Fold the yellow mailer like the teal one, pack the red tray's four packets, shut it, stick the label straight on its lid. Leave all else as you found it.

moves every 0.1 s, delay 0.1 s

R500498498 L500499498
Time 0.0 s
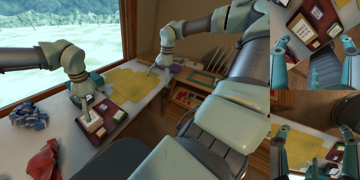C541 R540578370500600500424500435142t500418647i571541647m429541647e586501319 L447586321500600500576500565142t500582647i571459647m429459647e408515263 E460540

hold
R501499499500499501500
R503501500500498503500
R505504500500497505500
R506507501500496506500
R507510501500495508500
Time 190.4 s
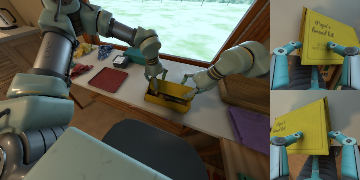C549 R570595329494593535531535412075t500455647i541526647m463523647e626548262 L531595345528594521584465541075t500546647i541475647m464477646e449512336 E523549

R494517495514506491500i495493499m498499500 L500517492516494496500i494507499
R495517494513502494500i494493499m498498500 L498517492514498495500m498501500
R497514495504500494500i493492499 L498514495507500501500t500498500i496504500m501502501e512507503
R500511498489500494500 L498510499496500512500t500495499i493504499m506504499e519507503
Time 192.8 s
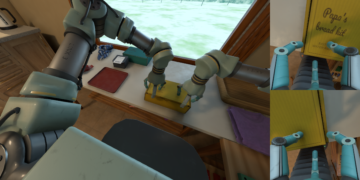C549 R569606322502600502541501409073t500455646i539523647m462522646e618545272 L527606340499600503594500534074t500545646i539477647m461478647e464516336 E523549

R500498500502500500500 L499498500501500498500
R500497500504501501500 L499498500501499496500
R500499500499500499500 L499499500499500501500
R499503501490498496500 L500503501495502510500
R499504501486498495500 L501505500494503513500
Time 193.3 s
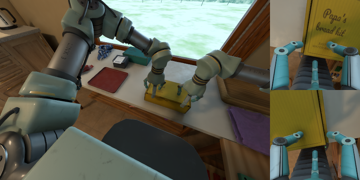C549 R569606322502600502541501409073t500455647i539523647m462522646e617544273 L527606340500600503594499534074t500545646i539477647m461478647e465516336 E523549

R499504501 L501504500
Rt500500499 L500501499498501504500
Lt500501501
hold
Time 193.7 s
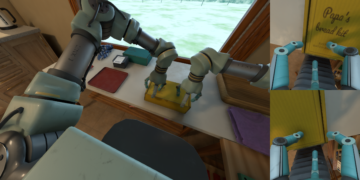C549 R569607323506600492542490410073t500455646i539523647m462522646e614543276 L527607341490600498594510532074t500545646i539478647m461478647e470517336 E523549

Lt500501501
R500499499499500500500t500504500i496497499m504497500 L498497500t500496501i495502500m504503500
R501492499498502502500t500511501i490494500m510494500 L494483504t500488500i489506500m510506500
R502483500497504504500i490494500m510494500 L488467511501499499500m510506500
R505474502497507506500t500511500i490494500m510494500 L476456524504495494500t500487500i489506500m511506500
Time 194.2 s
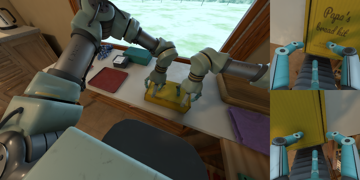C549 R569606322504599490541489410061t500461647i533519647m467519647e614542276 L526604341490599498594511532061t500538647i534480647m466481647e468514335 E523549

R508469503497509507500t500512500i489494500m510494500 L463456535507491489500t500498500i496503500m505502500
R513469506496510507500t500502500i498499500m502499500 L452465545510487484500t500495498i494503498m506503498
R517472508496510507500t500505499i493496498m506497498 L447474551512485481500t500495500i497502500m504502500
R521476511496509507500t500504500i497498500m503498500 L445484553513483479500t500496499i496502499m504502499
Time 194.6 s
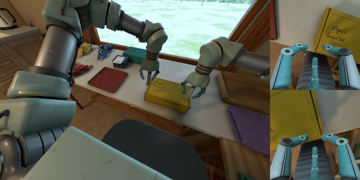C549 R574595325494599486531488406041t500471647i524514646m475514646e615538274 L512590357506599508589491544041t500529646i525485646m475485646e443509334 E523549

R524480512496509508500t500505500i496498500m504498500 L445490554513483479500t500494499i493504498m507504498e417526495
R527484513496510508500t500504501i498499501 L445496554513483479500t500499500i498501500m502501500e423535493
R529486513496510507500t500503499i496498499m504498499 L446500554513483479500t500498499i497502499m503502499
R530489513496510507500t500508497i489494496m510494496 L446504554514483479500t500494499i494504498m506504498
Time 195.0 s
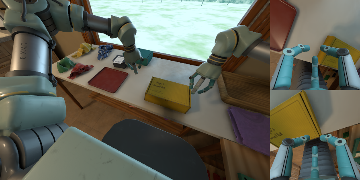C549 R581590329484597482523486404032t500476647i521512647m479512646e616536273 L496588374525594524575465556033t500525646i521488645m479488645e415519331 E523549

R530492514496509507500t500503499i497498499m503498499 L446508554514483479500t500499500i499501500m501501500
R530494514496509508500t500499501i502501501m499501501 L447512554514483479500t500496499i495503498m505503498
R530496514496509507500 L448517553514483479500t500504501i504497502m495497502
R526497511497508506500 L449523552514483479500t500504501e470540487
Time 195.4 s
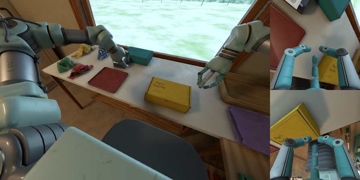C549 R591587334473594480513483402024t500479646i517510646m483510645e613535276 L478591394541580545550440562025t500522645i517490644m483490644e397534325 E523549

R519498508498506504500 L451529550513484480500t500504502
R511499503 L456537547512486483500
L462543541509489486500
R502499498500501500500 L475543530506493492500
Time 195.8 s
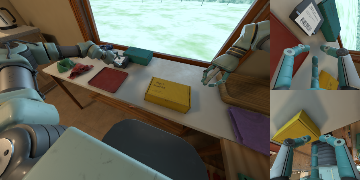C549 R598587337467592479508481402028t500478647i519511646m481511646e610536278 L461604414547560564521421558035t500526647i521487646m478487646e391547323 E523549

R501499498 L486537518
L495522508502499499500
L499509502
hold
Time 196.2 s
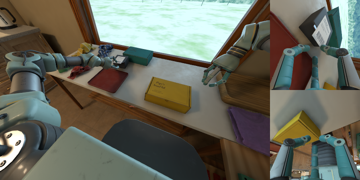C549 R598587337467592479507481402028t500478647i519511646m481511646e610535278 L457613419547557567517419557035t500526647i521487646m478487646e393552324 E523549

hold
hold
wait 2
R501499498 L502498498
L503498498
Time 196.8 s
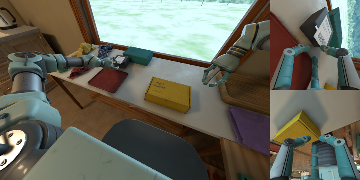C549 R598587337467592479507481402028t500478647i519511646m481511646e610535278 L457614419547557568517419556035t500526647i521487646m478487646e393553324 E523549

R501499498
hold
hold
L503498504
L505498510
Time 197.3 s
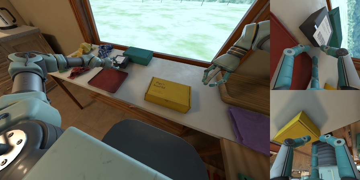C549 R598587337467592479507481402028t500478647i519511646m481511646e610535278 L457614419547557568517419556035t500526647i521487646m478487646e394553325 E523549

L507497516e518501515
L507497517
L506498515
L505498512
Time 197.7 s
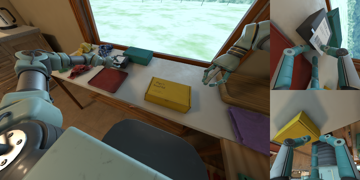C549 R598587337467592479507481402028t500478647i519511646m481511646e610535278 L459613426547557567517419556035t500526647i521487646m478487646e399553329 E523549

hold
L502498502
hold
hold
